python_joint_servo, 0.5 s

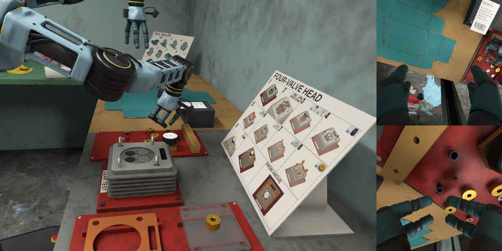R joints 57 27 -64 69 -104 87 5, 524 -127 838, -14 23 -96, -86 -50 0, 20, tips 19 -18 110, 19 18 109, -19 18 109, -19 -18 109. L joints 104 32 -90 84 -79 98 -37, 518 135 1090, 0 0 -100, 0 -100 0, 112, tips 19 66 131, 19 -66 131, -19 -66 131, -19 66 131. Torso joints 716. Base. Camera 155 -934 1213, 47 80 -38, 87 -48 7
right.servo_j([1.000, 0.466, -1.116, 1.200, -1.824, 1.514, 0.084])
right.gripper.move(0.020)
right.move_thumb(0.019, -0.018, 0.110)
right.move_index(0.019, 0.018, 0.109)
right.move_middle(-0.019, 0.018, 0.109)
right.move_ring(-0.019, -0.018, 0.109)
left.servo_j([1.808, 0.558, -1.569, 1.467, -1.384, 1.717, -0.648])
left.gripper.move(0.112)
left.move_thumb(0.019, 0.066, 0.131)
left.move_index(0.019, -0.066, 0.131)
left.move_middle(-0.019, -0.066, 0.131)
left.move_ring(-0.019, 0.066, 0.131)
torso.move(0.716)
base.move(0.000, 0.000, 0.000)

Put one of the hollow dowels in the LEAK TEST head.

right.servo_j([0.990, 0.461, -1.122, 1.179, -1.831, 1.492, 0.070])
left.servo_j([1.808, 0.557, -1.569, 1.464, -1.384, 1.717, -0.650])
